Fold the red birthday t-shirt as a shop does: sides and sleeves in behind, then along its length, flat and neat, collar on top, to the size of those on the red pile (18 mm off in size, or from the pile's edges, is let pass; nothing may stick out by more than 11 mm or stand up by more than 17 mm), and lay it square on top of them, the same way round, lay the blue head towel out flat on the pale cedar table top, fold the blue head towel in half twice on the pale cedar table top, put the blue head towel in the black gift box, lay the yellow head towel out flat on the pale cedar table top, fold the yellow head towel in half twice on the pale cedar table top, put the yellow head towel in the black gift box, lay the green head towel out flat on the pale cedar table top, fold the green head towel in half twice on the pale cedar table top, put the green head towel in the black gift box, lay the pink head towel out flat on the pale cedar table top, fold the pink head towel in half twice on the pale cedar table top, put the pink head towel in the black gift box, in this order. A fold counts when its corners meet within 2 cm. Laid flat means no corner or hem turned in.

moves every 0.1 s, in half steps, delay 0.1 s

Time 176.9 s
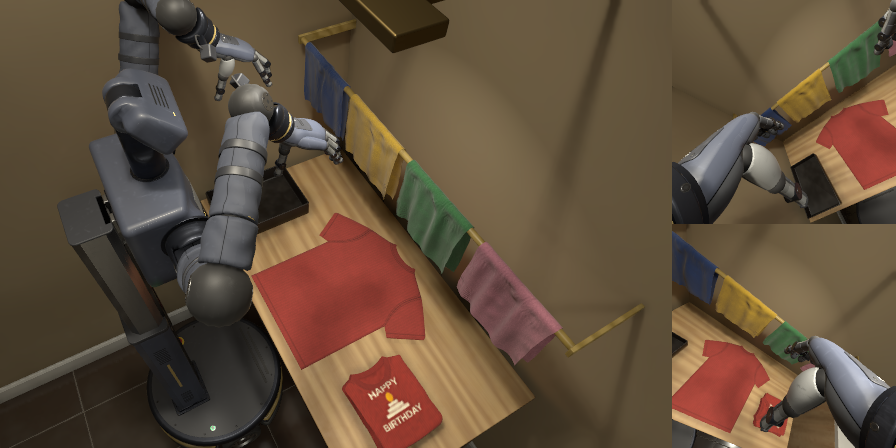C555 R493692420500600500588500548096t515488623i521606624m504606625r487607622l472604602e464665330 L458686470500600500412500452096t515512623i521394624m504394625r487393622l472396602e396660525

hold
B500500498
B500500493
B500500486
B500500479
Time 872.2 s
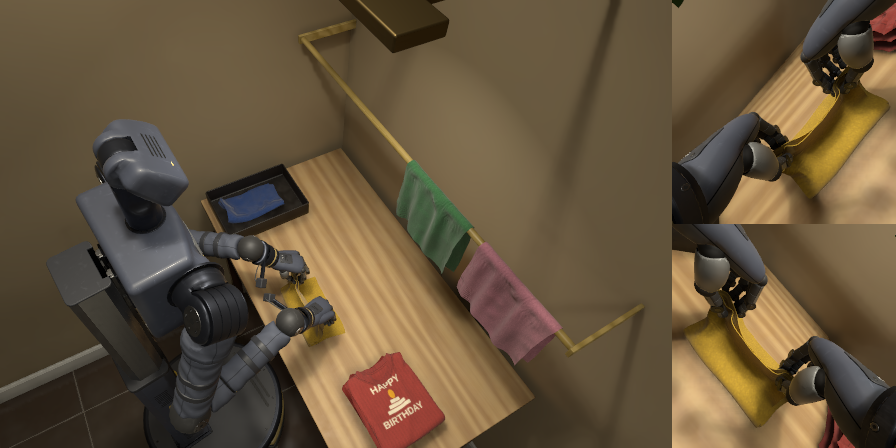C555 R502847407505600506567492574000t516543622i521557625m504556624r487553622l472555609e427809329 L485847439508600502401508486000t516457622i521443625m504442624r488447621l472444609e380816459

R515514507496500505500e545508494 L515514507499500506500
R509508504e528504497 L508508506500500504500
Re512502499 L503504504
hold
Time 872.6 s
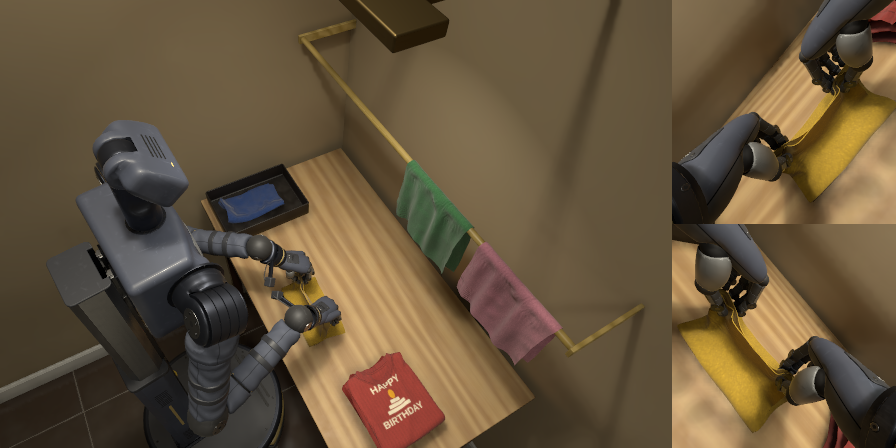C555 R504849409502600503567496574000t516543622i521557625m504556624r487553622l472555609e437811328 L487849441503600501401503486000t516457622i521443625m504442624r488447621l472444609e386816460

hold
R500500500
R502502501497500501500 L502502501
R503504504496500503500e519500498 L504504502498500504500
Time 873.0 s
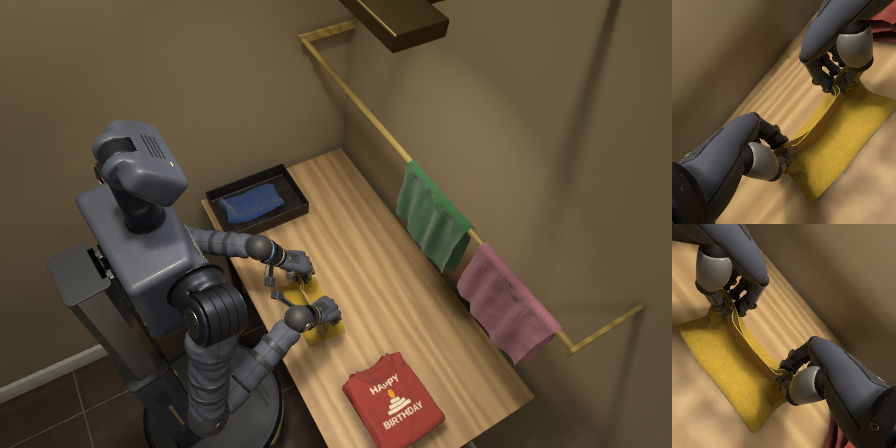C555 R504849409502600503567496574000t516543622i521557625m504556624r487553622l472555609e437811328 L487849441503600501401503486000t516457622i521443625m504442624r488447621l472444609e386816460

R506508505496500505500e531502495 L507508503499500506500
R511514505493500506500e538504500 L511512505498500510500
R515516507489500508500e539508511 L513516506499500513500
R515518507489500510500 L515518507498502514500
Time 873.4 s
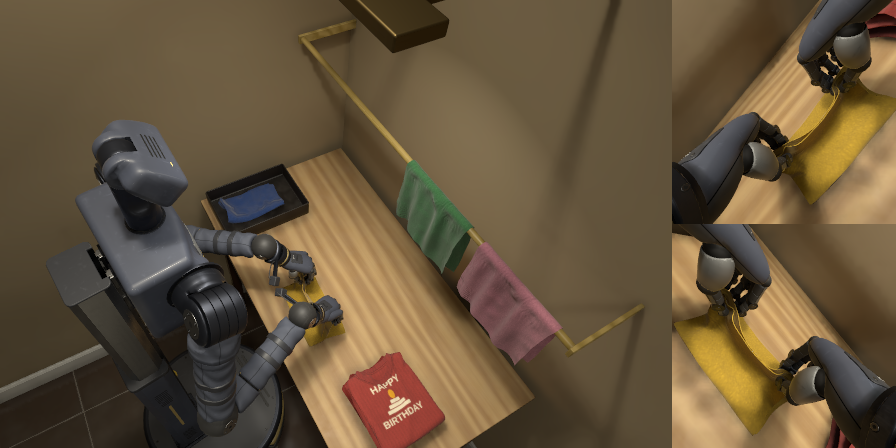C555 R506851410499600498567502574000t516543622i521557625m504556624r487553622l472555609e443812328 L489851441498600500401498486000t516457622i521443625m504442624r488447621l472444609e389815460

R515522509488500512500 L516520508497502516500
R515524509486500511500 L515520509497500516500
R515522509489500510500 L514520509498500514500
R515520507493500506500 L513522506498500508500
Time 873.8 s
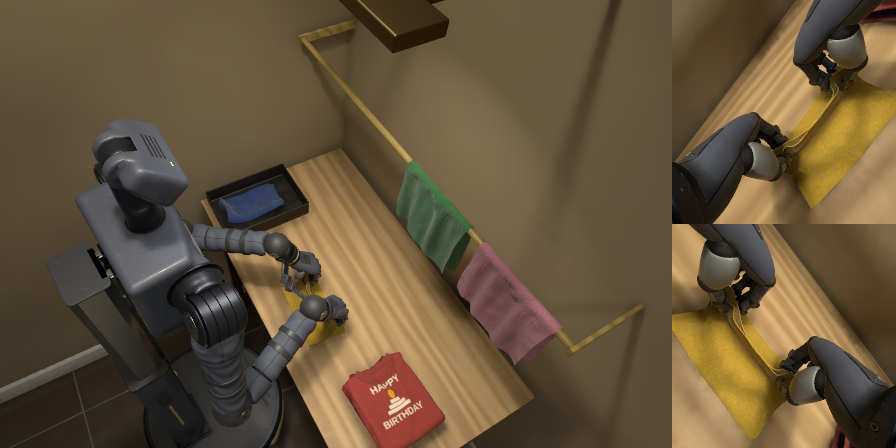C555 R509856411490599489567515573000t516543622i521557625m504556624r487553622l472555609e450814334 L492856443486599498402486487000t516457622i521443625m504442624r488447621l472444609e396814461

R513520506496498503500 L511520505500500504500
R509518504 L509516504
R507514503500500500500 L507514503
R505510503 L505512504
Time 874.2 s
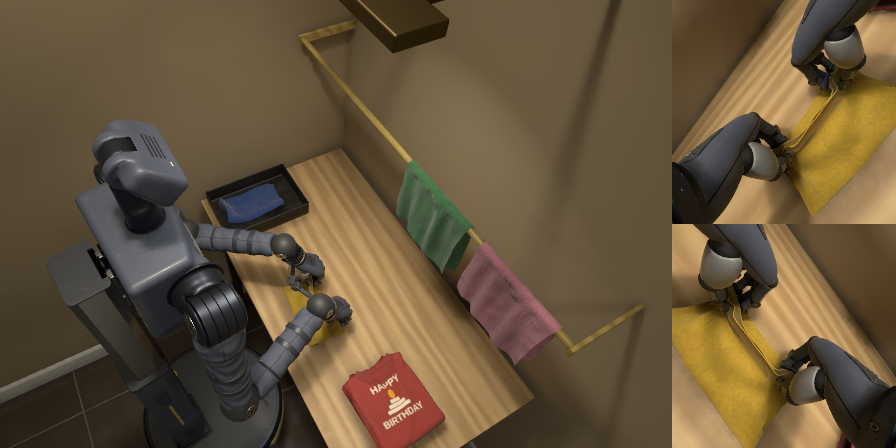C555 R511861412488598487566518573000t516543622i521557625m504556624r487553622l472555609e454815337 L494860444483598498402483487000t516457622i521443624m504442624r488447621l472444609e400814460

R504506502 L503506504
R502504501
hold
hold
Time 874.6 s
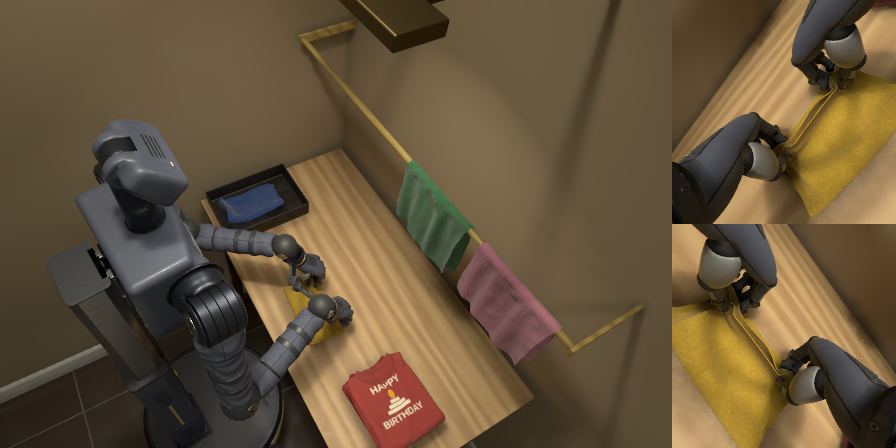C555 R512861413488598487566518573000t516543622i521557625m504556624r487553622l472555609e454815338 L494861444483599498402483487000t515458622i521444625m504443624r488447621l472444609e401814460

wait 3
Rt501508497i500492497 L500500500t501491497i499508498
Rt500506498m500499500
R502500501t500505499i500493498 L502500501t501493497i499507498r500499500
Rt500499500i500497499m500501500r500503500l500503500 L504500502t500499499i500503499m500499500r500497500l500497500
R503500504t499491502i500503500m500505501r500509500l499508500 L504500500t500508501i500496500m500496501r500492500l500493500
R504500506t499488502i500505500m500506501l500506500 L504500500t500511502i500494500m500495501r500491500
R504498506t499487502i500509501m500507501r500510500l500507500 L506500501t500513502i500490501m500493501r500491500l500493500
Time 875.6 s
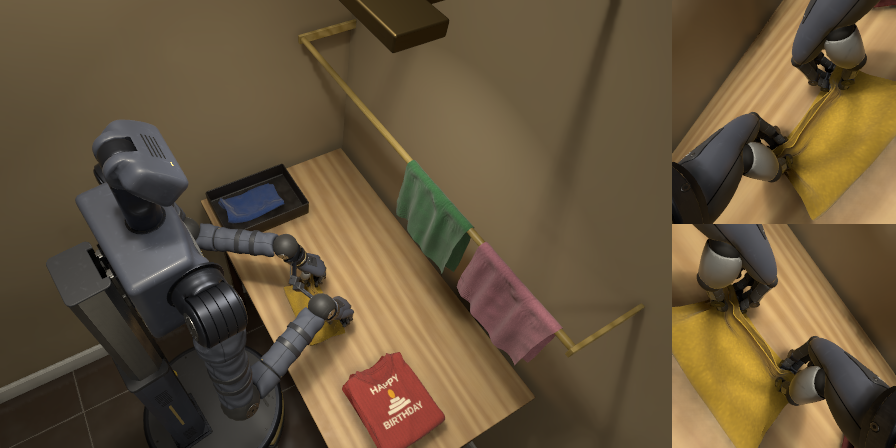C555 R513862413488598487566518573005t515539623i521558625m504559625r487558622l472560609e455815338 L495861444483599498402483487005t515462623i521443625m504440625r488442621l472440609e401813460

R505498504t500492501i500506500l501506500 L508500502500498500500t500508501i500494500l500494500
R505500504t500493500i500506500m500505500r500506500l501508500 L508500502t500506500i500494500m500495500r500494500l500493500
R504500506 L506500501m500497500
R506500507501500498500t500495500i500505500m500505500r500505500l500506500 L509498500t500505500i500495500m500495500r500495500l500494500
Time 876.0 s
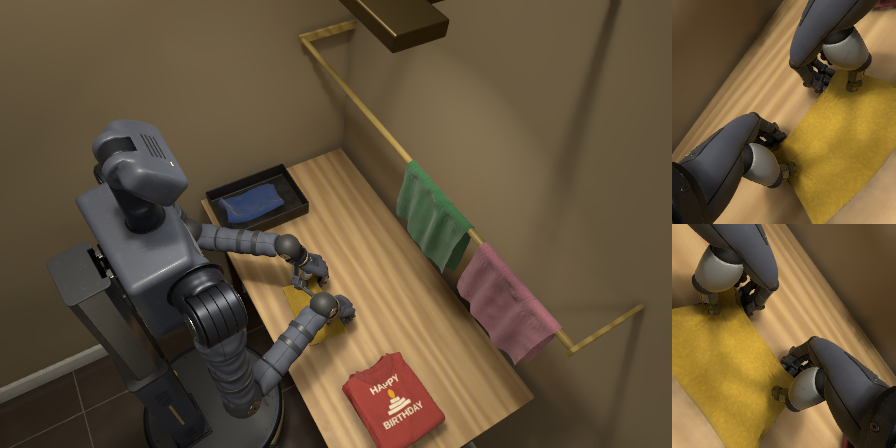C555 R514861414488598487566518573024t515527624i521567625m504566626r487567622l473568610e456815340 L497861445483598497403483486024t515472624i521434625m504434625r488433621l472432609e403813460

R508500511 L513498501
R510500511t500495500i500505500m500506500r500505500l500505500 L517500501t500506500i500495500m500495500r500495500l500495500
R512500512m500504500e522500506 L517500501
R510498511t500496500i500503500m500504500r500503500l500504500e522498501 L514498502t500504500i500496500m500497500r500496500l500496500
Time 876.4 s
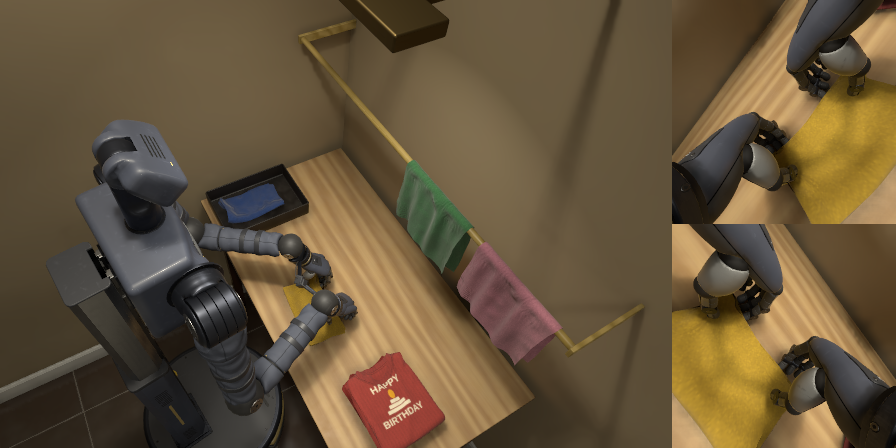C555 R515861417489599487566517573035t515522624i521572625m504572626r487572622l473574610e458815341 L500861445483598497403483486034t515478624i521428625m504428625r488428621l472426609e406812460

R506494505 L508496502i500498500m500498500
R501486503 L502486501
R500476500 L500474500
R500470500 L500470500
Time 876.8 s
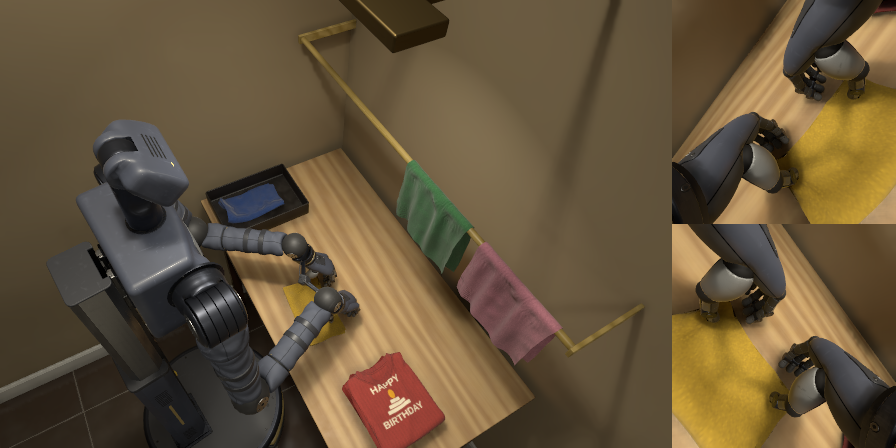C555 R516859418489599487566517573040t515520624i521574625m504575626r487574622l472577610e460815341 L501859445483599497402483486040t515480624i521426625m504426625r487425621l472423609e407812460

R501470498 L500470500
R499474497 L496474500
R494476493 L492476498
R489480490 L486480498
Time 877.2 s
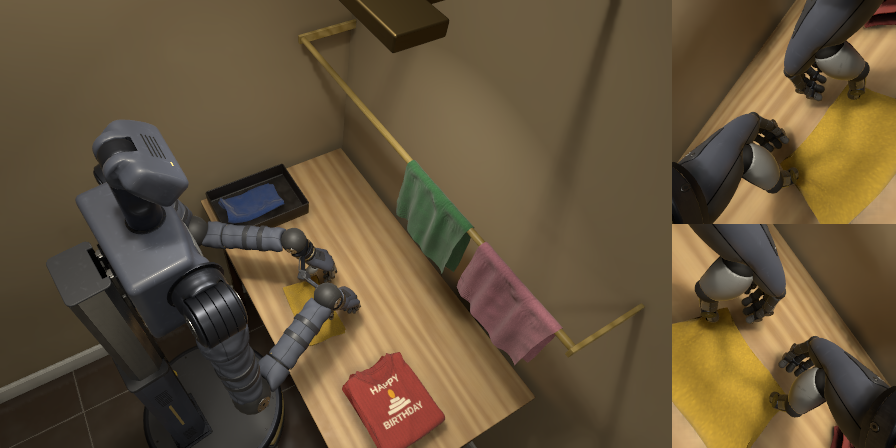C555 R516853417489599487566517573040t515519624i521574625m504575626r487574622l472577610e461815341 L501853445483599497402483486040t515481624i521426625m504426625r487425621l472423609e407812460

R486482487 L481482498e489500515
R485484484 L477484498e488498525
R485486484 L478488499e487498527
R486490487 L481492498e489500519
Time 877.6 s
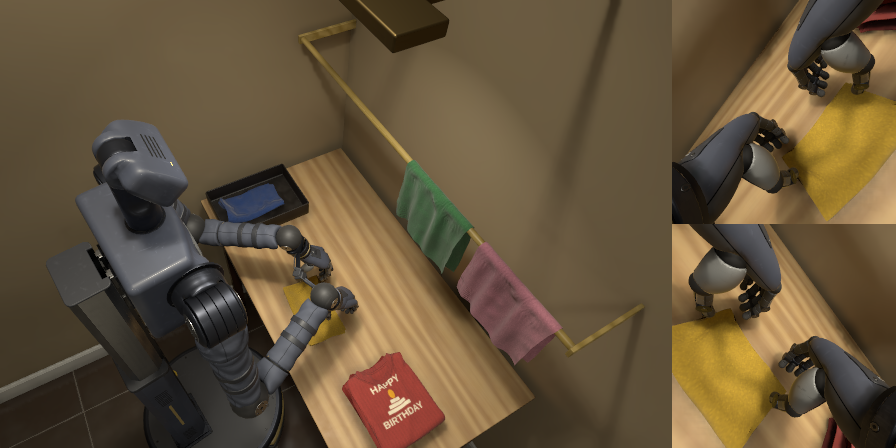C555 R514850414489599487566517573040t515519624i521574625m504575626r487574622l472577610e459814338 L497849445483599498402483486040t515481624i521426625m504426625r487425621l472423609e404812465

R490494489 L486494498
R494498493 L492496498
L496498498
R500500500
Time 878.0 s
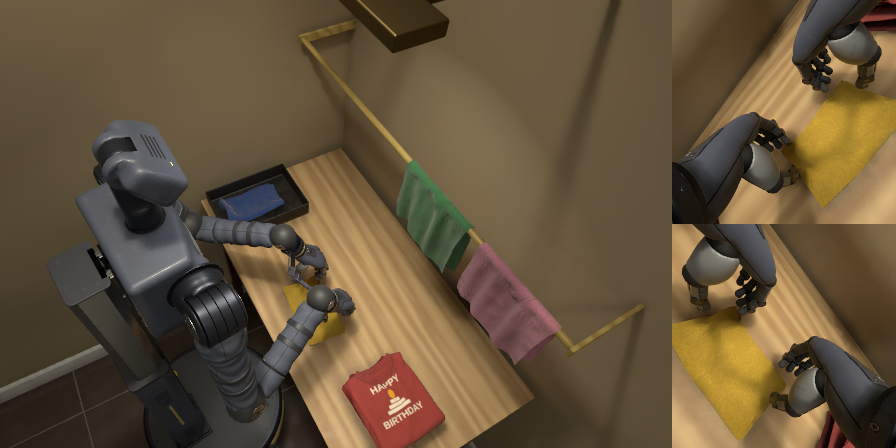C555 R512849412489599487566517573040t515519624i521574625m504575626r487574622l472577610e458814336 L494848444483599498402483486040t515481624i521426625m504426625r487425621l472423609e403812466

hold
hold
R503494495503500499500 L500496500500504500500t500501500i500499500m500499500r500499500
R505490489504502497500i500501500r500501500 L501494498499508497500t500503500i500497500m500497500r500498500l500498500
R508484482504502495500 L500492496500514496500
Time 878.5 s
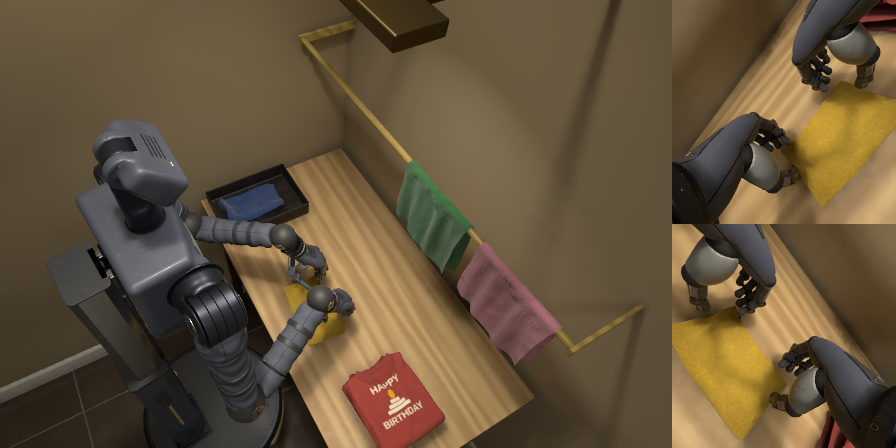C555 R512848412489599488566516573040t515519624i521574625m504575626r487574622l472577610e458814336 L494848444483598498402483487040t515481624i521426625m504425625r487425621l472423609e403812466

R510478478507502494500t500499500m500501500 L499490493500518496500t500504500i500496500m500496500r500496500l500496500
R513472473508502493500 L499488493500524496500t500504500l500496500
R513470468509504491500i500501500r500501500l500501500 L500488491499526493500t500504500i500497500m500497500r500496500l500496500
R515470467511504490500 L499488488499528493500t500504500i500496500m500496500r500496500l501496500
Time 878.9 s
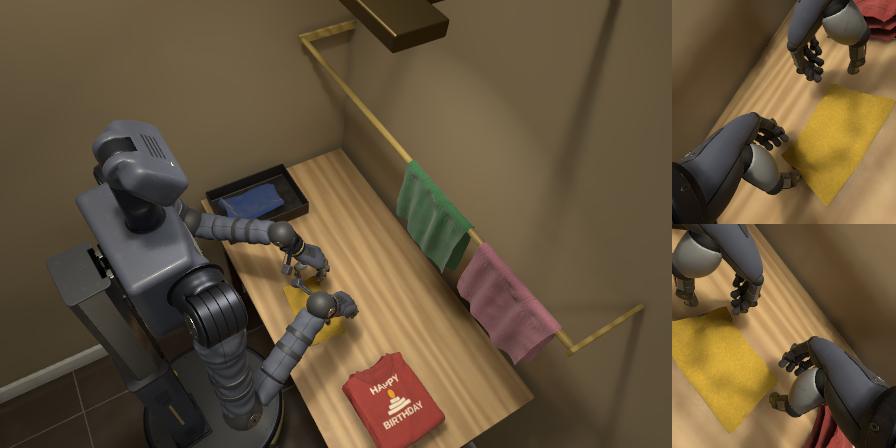C555 R514844408493599492568510573041t515519624i521575625m504575626r487575622l472577610e456813331 L494846443486599499401486500048t515485624i521421625m504421626r487421621l472419610e403811469

R514470469511504492500t501499500 L499490488499528493500t500503500
R515470472511504492500 L499492488499528493500t500504500i500495500m500496500r500496500l500497500
R514472474511502490500m500501500r500501500l500501500 L501494489499528493500i500497500m500497500l500497500
R514476475510502489500t500499500 L501498489500528496500t500505500i500495500m500495500r500495500
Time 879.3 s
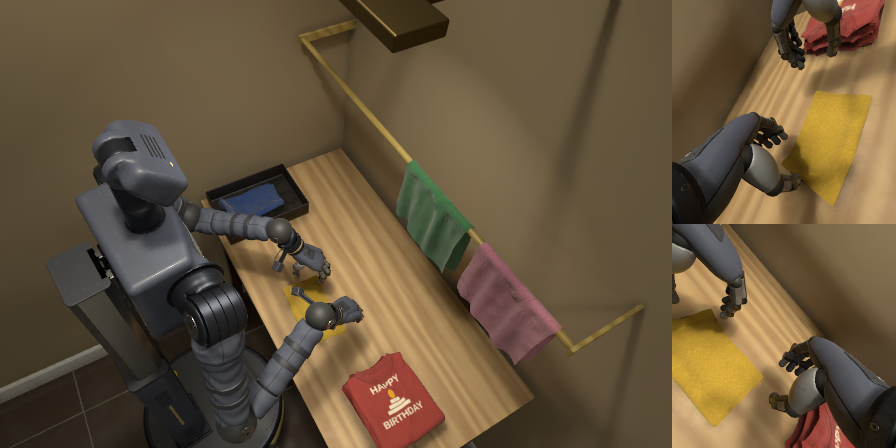C555 R518837401500600501570499571042t515518624i521576625m504576626r487576622l472578610e454810323 L494844441491600501403491521057t515489624i521417625m504417626r487417621l473414609e402810473

R513476477510504489500 L500502487499530497500i500497500m500497500r500497500l500498500
R512476479512504488500 L502502486497530496500t500506500i500495500m500495500r500495500l500496499
R514478480512504488500i500501500 L502504486496530498500t500503500i500497500m500497500
R515480483510504487500 L503506484496528498500t501505500i500495500m500494500r500494500l500495498
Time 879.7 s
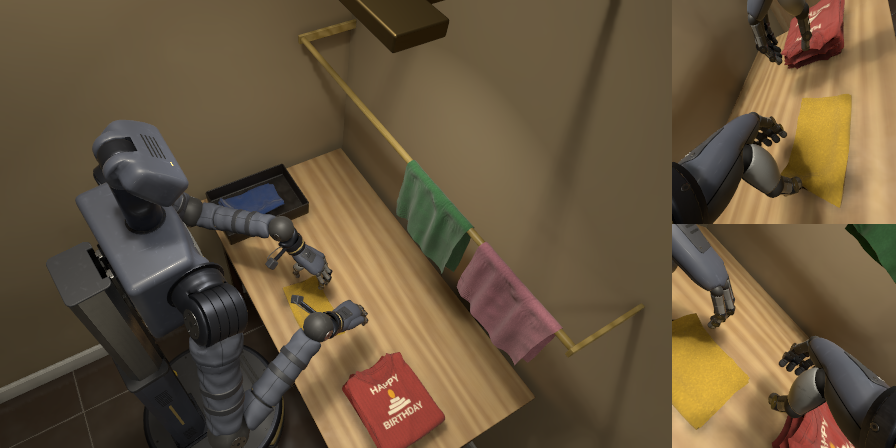C555 R521832397509599509571488569044t515517624i521576625m504577626r487577622l472579610e450807317 L495844438495600502409494542067t514494624i521412625m504412626r487412621l472410609e403808477

R515480483510502487500 L503508484499528497500i500497500m500497500r500497500l500497499
R514480484510502487500 L502508481499530497500t500506500i500495500m500495500r500495500l500495498
R516482485512502488500t500499500l500501500 L502508481497530496500t500504500i500497500l500496499
R518482486512504488500 L501510483497530496500t500505500i500495500m500494500r500494500l500495498
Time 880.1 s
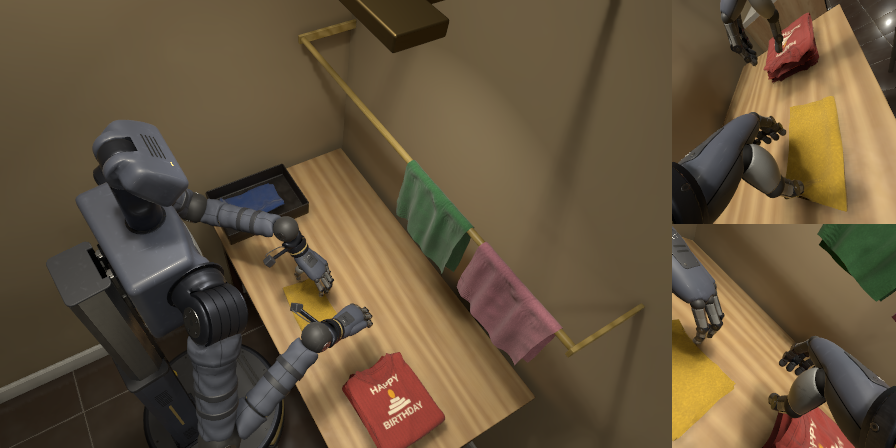C555 R525827393519597518571474566044t515517624i521577625m504577626r487577622l472579610e445804312 L495846434497600502422497563079t515500624i521406625m504406626r487406621l472405607e407806480

R518480486512504488500 L502512486497530496500m500496500r500497500
R517476488510504487500 L500514485498530499500t500505500i500495500m500495500r500495500l500496498
R519474487511504485500 L500514485498528499500
R521472488514502484500 L498520486496526498500t500504500i500496500m500496500r500495500l500497498
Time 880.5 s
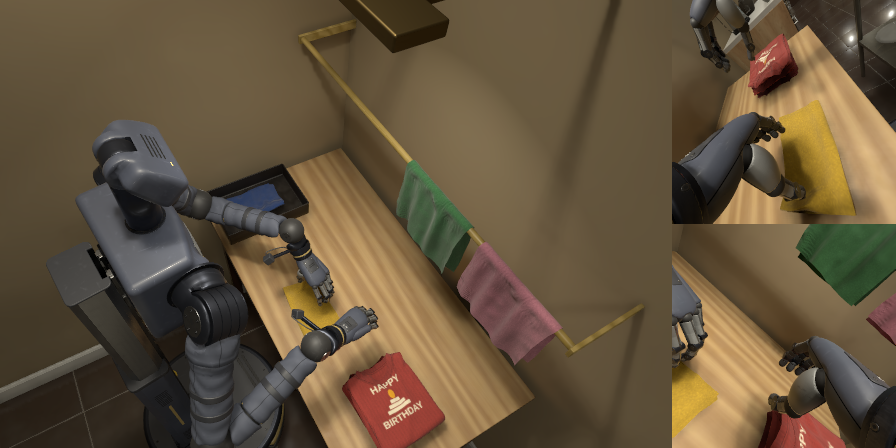C555 R529822391527593524570464562045t515517624i521577625m504577626r487577622l472580610e443803310 L496848431499600501436499577088t515505624i521401625m504401626r487401621l472401605e410804481

R526468488517502482500 L497526488497522496500t500503500i500497500m500496500r500496500l500497499
R524468491518504480500 L496534489497518496500t500503499i500497499
R520472494516504479500 L496540494498516499500
R514480498515502483500 L496540498
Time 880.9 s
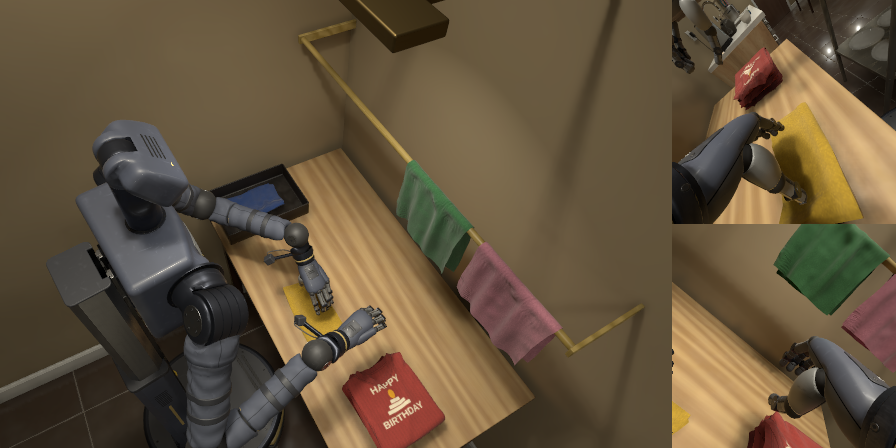C555 R535815389541584535565446554045t515517624i521577625m504577626r487577622l472580610e440801307 L495855428501600499451502587096t515510624i521398625m504396626r487396621l473398604e413804479

R510488498510500487500 L500534500
R505496498506500492500 L501526498l499498499
R503500499505500494500 L501518498i500496499
L498510499
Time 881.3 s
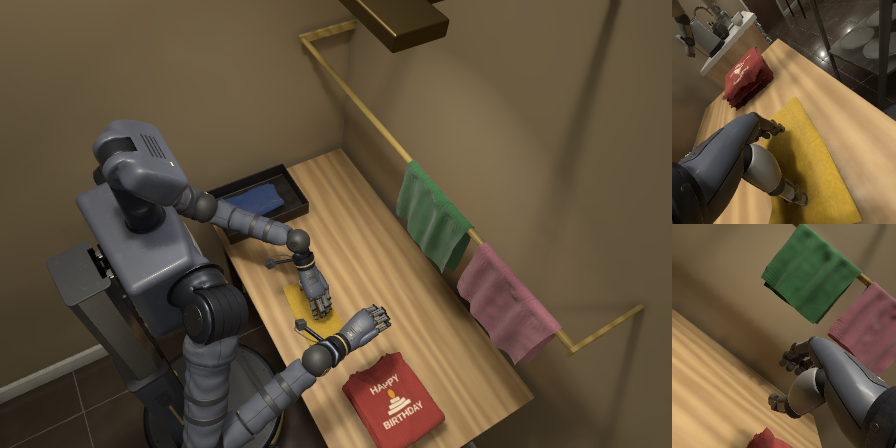C555 R537812389548578540560437550045t515517624i521577625m504577626r487577622l472580610e439800306 L495861428501600499453501588096t515511623i521400626m504396626r487396621l473399604e413805478

R499500502
hold
hold
hold
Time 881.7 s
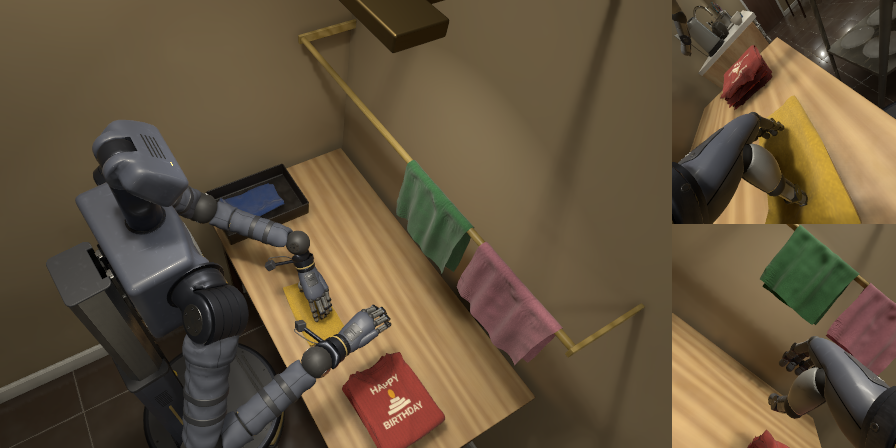C555 R537812389549577542559436549045t515517624i521577625m504577626r487577622l472580610e439800306 L495862428501600499453502588096t515511623i521396625m504396626r487396621l472397603e413805477

L500502500
L500504500
hold
L500502500
L500502500
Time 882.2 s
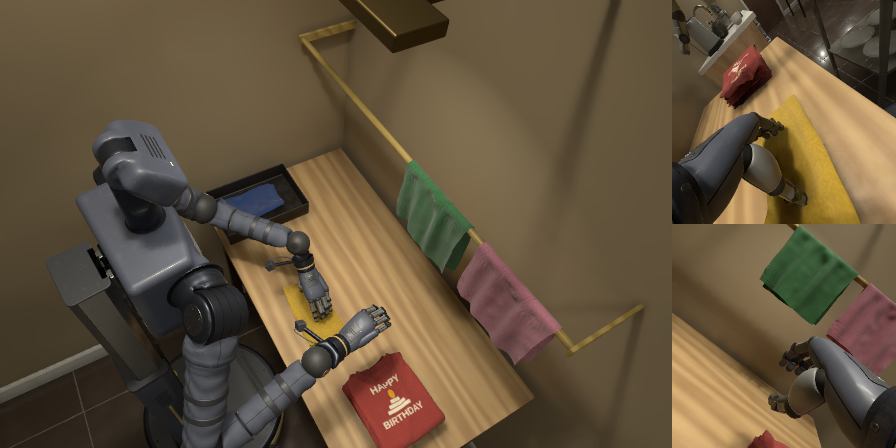C555 R537812389549577542559436549045t515517624i521577625m504577626r487577622l472580610e439800306 L495863428501600499453501588096t515511623i521396625m504396626r487396621l472397603e413805477

L500504500
L500504500
L500504500
L500504500
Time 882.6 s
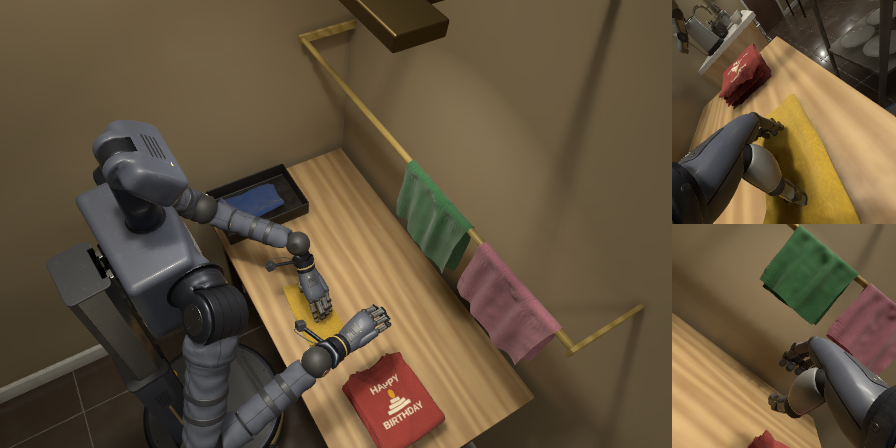C555 R537812389549577542559436549045t515517624i521577625m504577626r487577622l472580610e439800306 L495863428501600499453502588096t515511623i521396625m504396626r487396621l472397603e413805477

L498504499
hold
L499502502
hold
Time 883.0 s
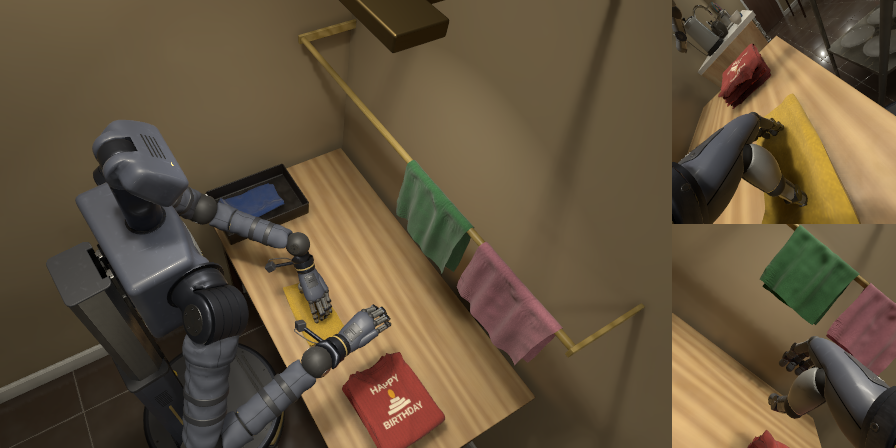C555 R537812389549577542559436549045t515517624i521577625m504577626r487577622l472580610e439800306 L495864428501600499453502588096t515511623i521396625m503396626r487396621l472397603e413805477

Lm501499499
Lt501499500
L500502500
L500504500
hold
Lm500500501
L497504505500496500500
L498504510500492500500
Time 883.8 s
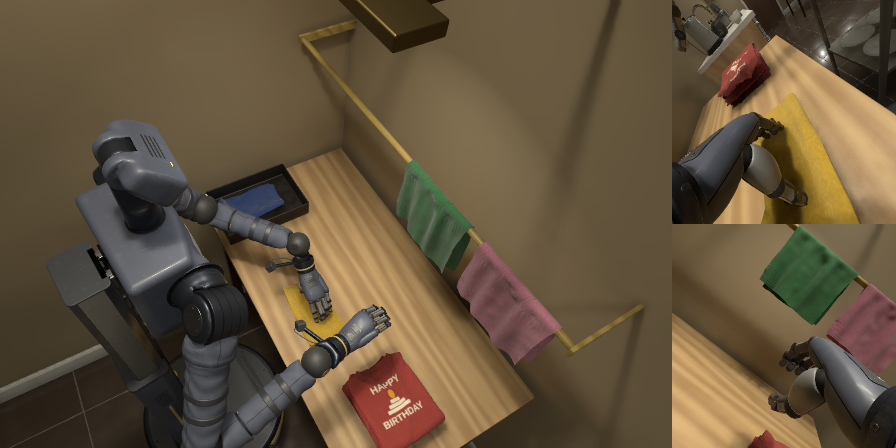C555 R537812389549577542559436549045t515517624i521577625m504577626r487577622l472580610e439800306 L495864428501600499453501588096t515511623i521396625m504395625r487396621l472397603e413805477

L498504519500486500500t501497500m500501500
L496504527500480500500t501496501
L494506532500474500500m499503500
L490506535500470500500t500499500m499502501
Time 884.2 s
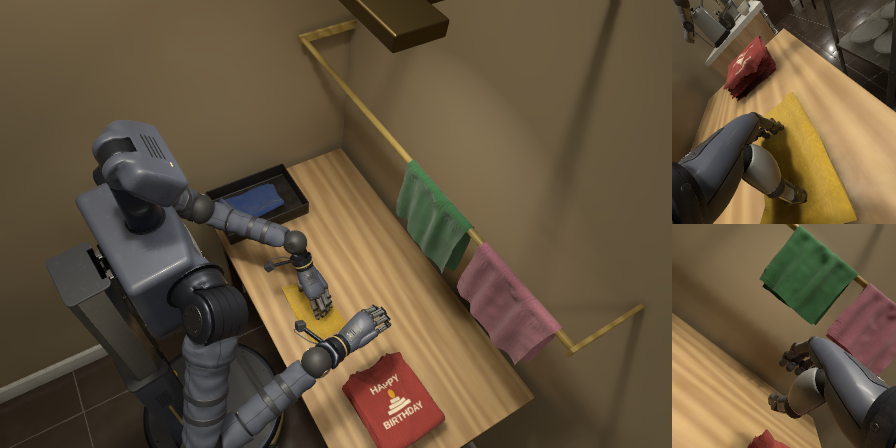C555 R537812389549577542559436549045t515517624i521577625m504577626r487577622l472580610e439800306 L495864431501600499445502583096t516507623i521396625m505394625r487396621l472397603e410806478

L489506539500470500500m499502501
L487506538498470499500
L485506537498470499500
L483506536500468500500t501501500m500502500
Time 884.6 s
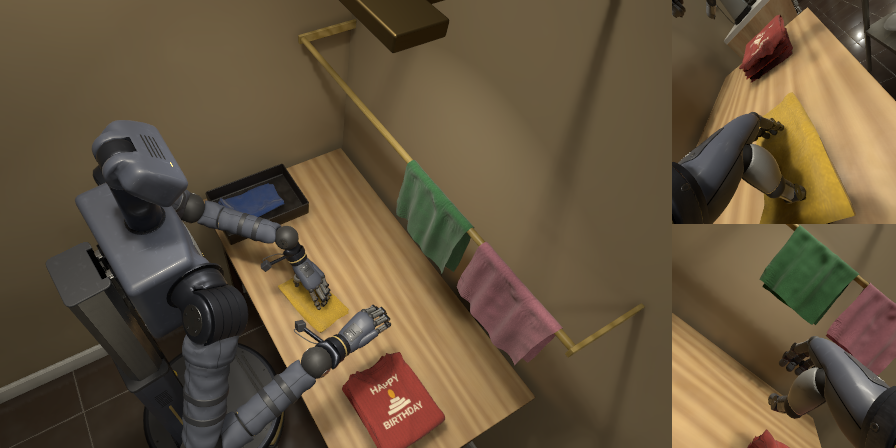C555 R537812389549577542559436549045t515517624i521577625m504577626r487577622l472580610e439800306 L493864439502600499426502568094t515505624i521396625m504395626r487396621l472397603e400808480

L481506535500468500500m500502500
L479506535500470500500
L478506534500470500500
L476506533500470500500
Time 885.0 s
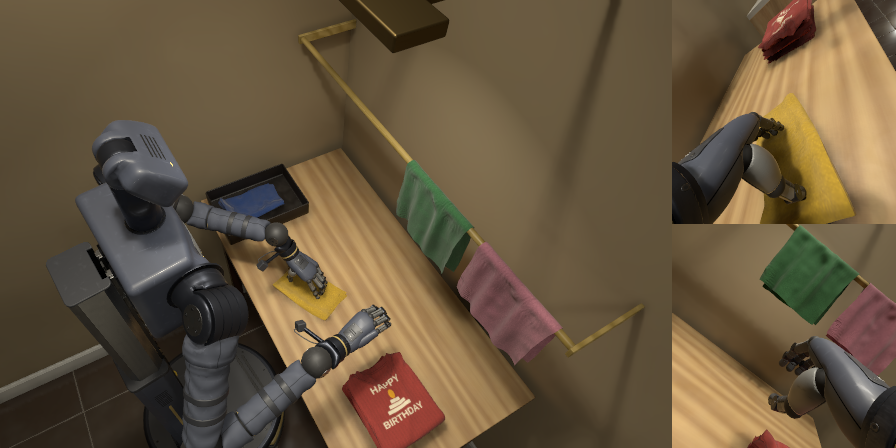C555 R537812389549577542559436549045t515517624i521577625m504577626r487577622l472580610e439800306 L489864445502600499415502552094t516505624i521396625m504396625r487396621l472397603e393809479

L475506530500470500500
L473506529500468500500
L471506529500468500500m500501500
L470506526500470500500
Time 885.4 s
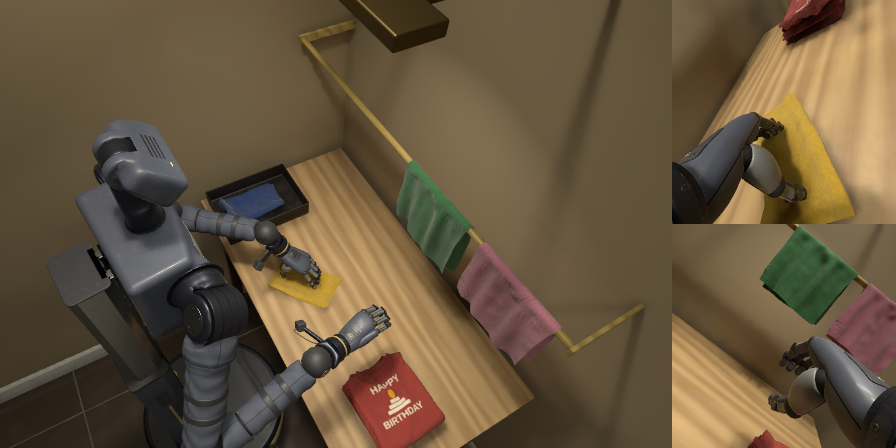C555 R537812389549577542559436549045t515517624i521577625m504577626r487577622l472580610e439800306 L484864452502600499404502529094t516505624i521396625m504396625r487396621l472397603e382812475

L469506523500470500500
L468506522500470500500t500501500
L467506520500470500500
L465506519500468500500
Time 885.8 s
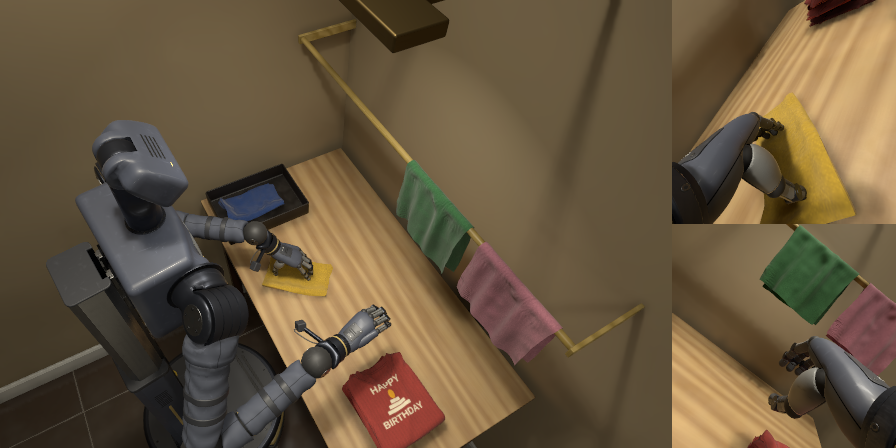C555 R537812389549577542559436549045t515517624i521577625m504577626r487577622l472580610e439800306 L479864456502600500401502511094t516505624i521396625m504396625r487396621l472397603e375813471

L466506517500468500500
L465506514500470500500
L464506512502470501500
L463506509502468501500t500501500m500501500
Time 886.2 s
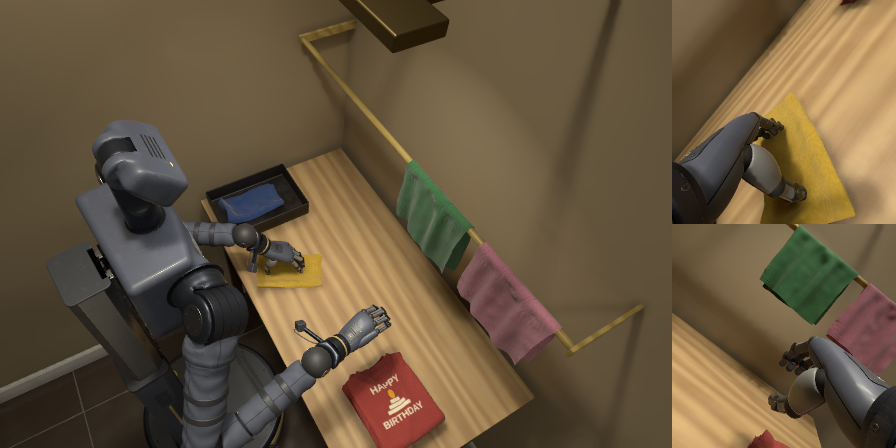C555 R537812389549577542559436549045t515517624i521577625m504577626r487577622l472580610e439800306 L472864459502600499401502488094t516505624i521396625m504396625r487396621l472397603e367814463

L463506509500468500500
L464506507500470500500
L467506504500474500500
L471506502500478500500
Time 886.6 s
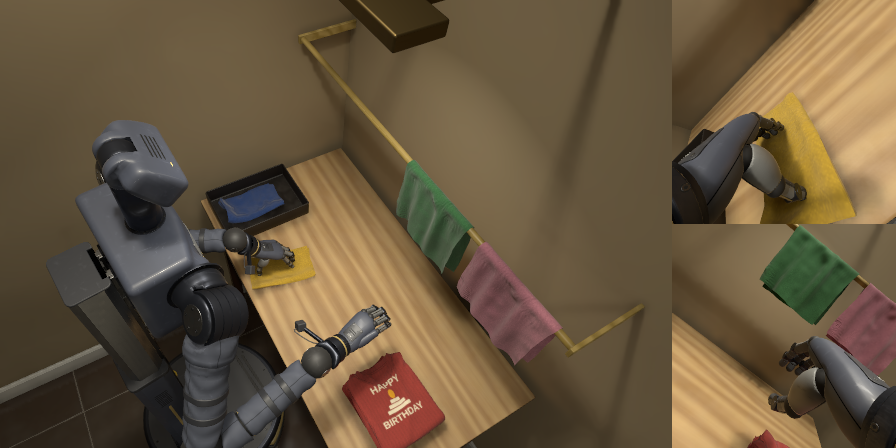C555 R537812389549577542559436549045t515517624i521577625m504577626r487577622l472580610e439800306 L464864461502600500407501464094t516505624i521396625m504396625r487396621l472397603e359813450

L478506501502482501500
L482506500502486501500m500501501
hold
hold
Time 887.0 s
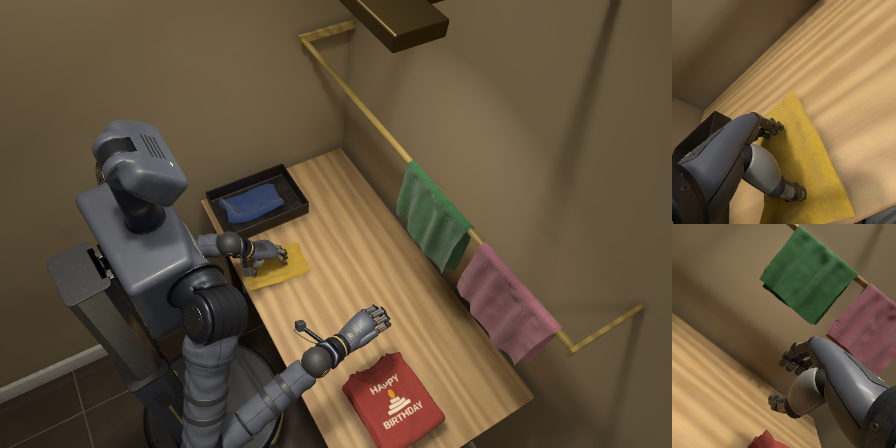C555 R537812389549577542559436549045t515517624i521577625m504577626r487577622l472580610e439800306 L460864461501600500411501454094t516505624i521396625m504395625r487396621l472397603e357813445

hold
hold
Lm499502500
Lt499501500
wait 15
Lt500501499
hold
hold
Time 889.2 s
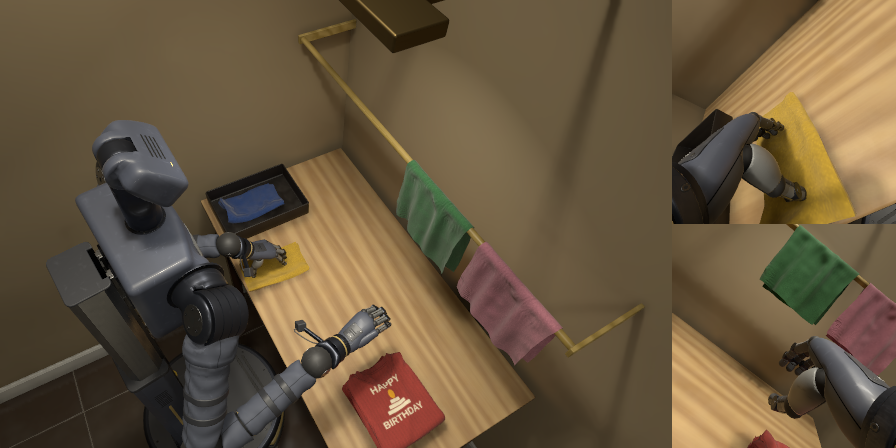C555 R537812389549577542559436549045t515517624i521577625m504577626r487577622l472580610e439800306 L460864461501600501411501454095t516506624i521396625m504395625r487396621l472397603e357813444

hold
hold
Lt500499501m500502500
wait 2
Lt500501500
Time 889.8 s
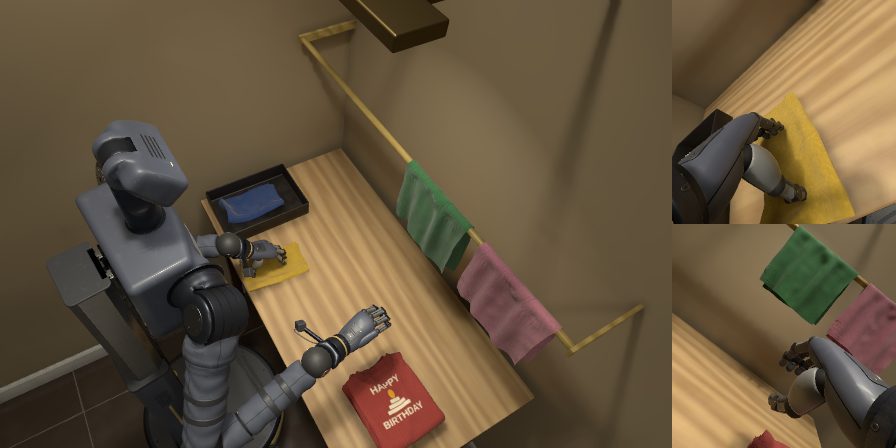C555 R537812389549577542559436549045t515517624i521577625m504577626r487577622l472580610e439800306 L460864461501600501411501454094t516506624i521396625m504396625r487396621l472397603e357813444

Lt500501500
hold
L500500500t500500499i500501500m500502501
L500496500e497500507
L498492499t499499500i500501500m500503500r500502500l500501501e496498514
L497480501t499501501m500503500e495498511
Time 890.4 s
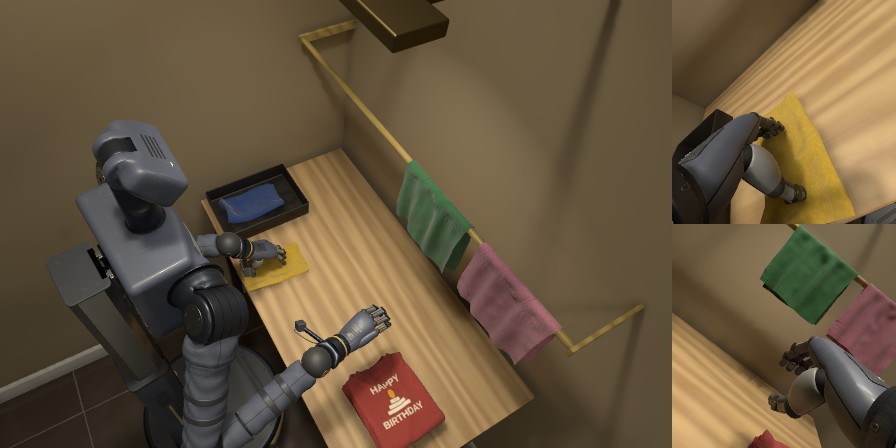C555 R537812389549577542559436549045t515517624i521577625m504577626r487577622l472580610e439800306 L460863461501600501411501454093t516505623i521397625m504398626r487396621l472397603e357813446

L500468500i500503501r500503500l500502501e497498505
L500468500501500498500e496500503
L500470500502500496500t500498500i500504500m500503500r500504500
L496478498502500496500t500495501i500502500m500501500l500502501
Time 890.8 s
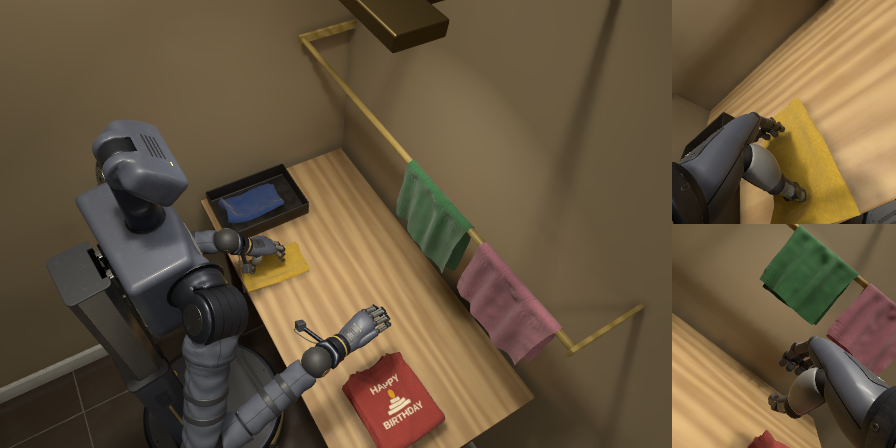C555 R537813389549577542559436549045t515517624i521577625m504577626r487577622l472580610e439800306 L460857461503600501411503454090t515506624i521401626m504400626r487399621l472399604e356812446

L493482497503500495500t500498500m500502500l500499499
L487486494503500493500t500498500i500501500r500504500l500503502
L481488493503498493500t500494501i500504501m500502500r500505500l500505502
L479490493503498493500t500496500i500504500m500504500r500505500l500500501
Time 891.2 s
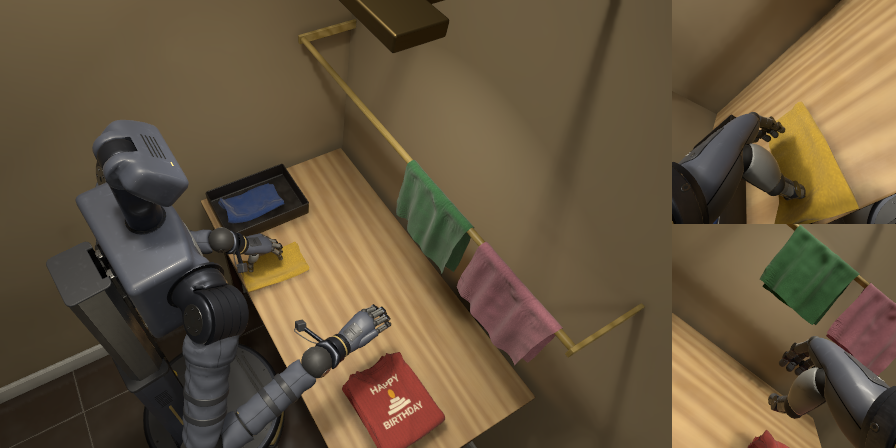C555 R537812389549577542559436549045t515517624i521577625m504577626r487577622l472580610e439800306 L457854460507600503412508453084t515502625i521403626m504402626r487404621l472402606e352811444

L477492492505500494500i500503500m500505500r500505500l501505502
L476494489505500494500i500502499m500505500l501504502
L476496489503500493500t500498500i500503500m500505500r500505500l501508503
L476496489503500493500t500497500i500504500m500505500l500505502
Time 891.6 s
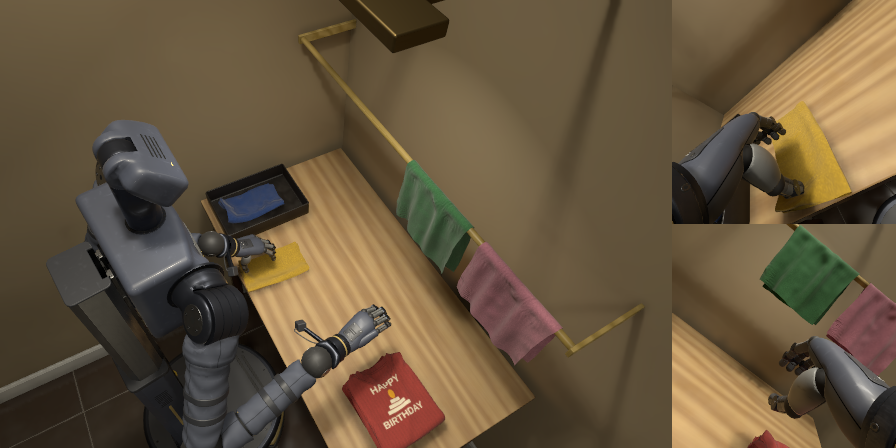C555 R537812389549577542559436549045t515517624i521577625m504577626r487577622l472580610e439800306 L453852458511599506413513453077t515499625i521407626m504407626r487409621l473406608e346808442

L476498489504500491500i500505500m500505500r500505500l500505501
L475504488506500487500t500498500m500505500
L471508486509500486500t500495500i500504500m500505500r500505500l500505500
L468514483509500485500t500492500i500504500m500505500
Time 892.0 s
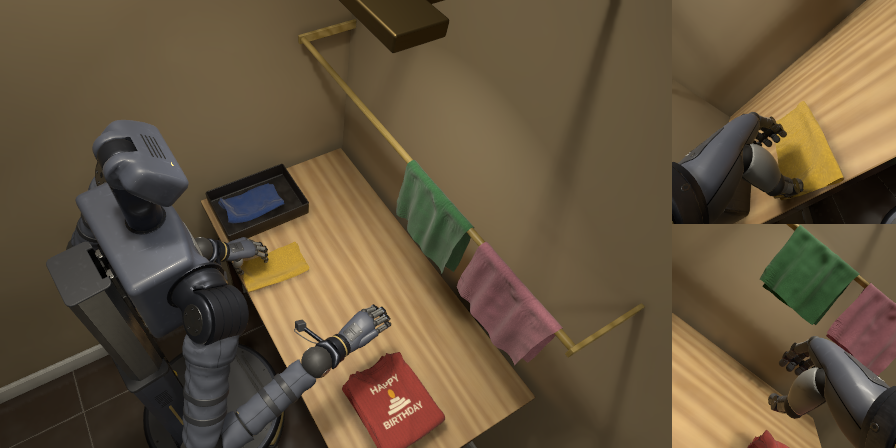C555 R537812389549577542559436549045t515517624i521577625m504577626r487577622l472580610e439800306 L447852455521597511414523454066t515495625i521412626m504415626r487415621l473414609e336802436

L468520483508498484500t500495500i500504500m500505500r500505500l500505500e468462445
L474524486508498484500i500504500m500505500e478468448
R500500500 L478528490509500485500t500497500i500505500m500504500r500504500l500503500e490476447
L488534492507502490500i500505500r500502500e503490461
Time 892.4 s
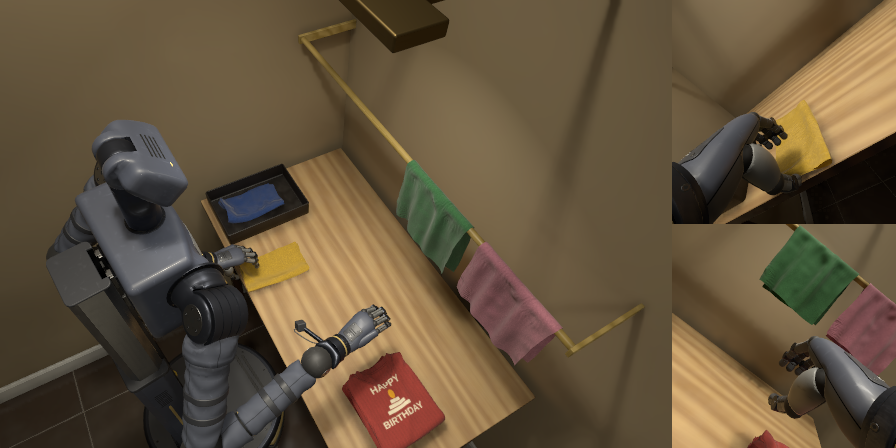C555 R537812389549577542559436549045t515517624i521577625m504577626r487577622l472580610e439800306 L442857453532593517418536456055t515489625i521418626m504420626r487420621l473419609e331795425

L497540496503500495500i500504500e510502483
L502538501t500500499i500501500e513510500
L502534501500500500500t500495499i500503499m500502499e509512509
L500524500t500498500i500501500m500500499e505510513
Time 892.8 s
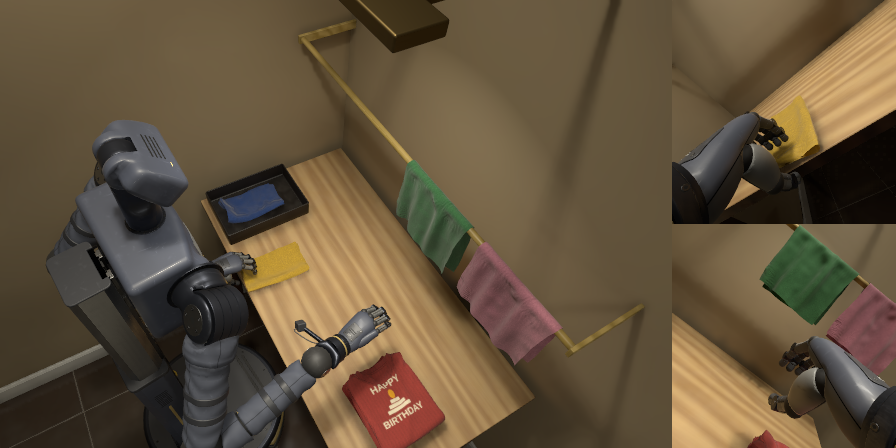C555 R537812389549577542559436549045t515517624i521577625m504577626r487577622l472580610e439799306 L442864452534592518419539456051t515487624i521421626m504421626r487421621l473419609e333795422

L500516500t500495500i500503500m500501500e503506512
L500508500t500500501i500499500m500499500e501502507
Lt500501500i500499500
hold
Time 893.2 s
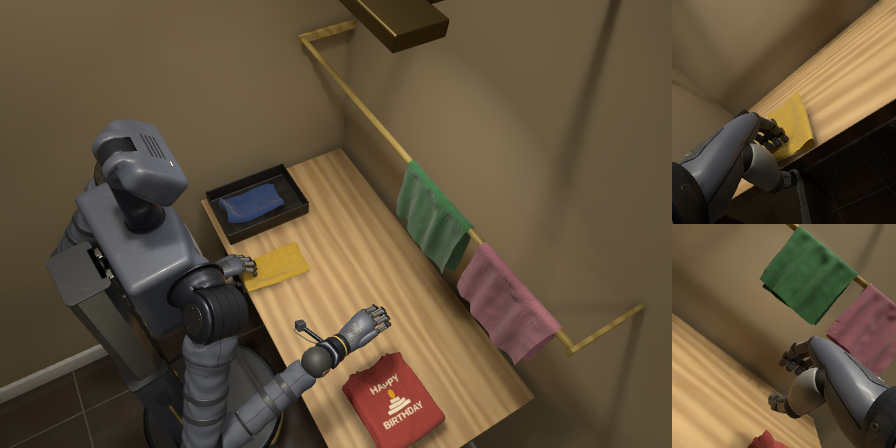C555 R537812389549577542559436549045t515517624i521577625m504577626r487577622l472580610e439799306 L442867452534592518419539456047t515484625i521422625m504422625r487421621l473419609e334797425

Lm500499501
hold
L500502500
L500504500
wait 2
